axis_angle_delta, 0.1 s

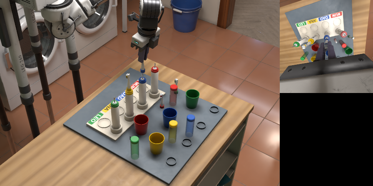R 642 22 269, -15 0 -99, 1 100 0, 10. Base. Camera 1347 -955 1151, -45 61 -66, 81 59 -1

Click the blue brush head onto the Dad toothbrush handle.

position: -0.1 -0.1 -1.5; gripper: 0.0
base: 0.0 0.0 0.0
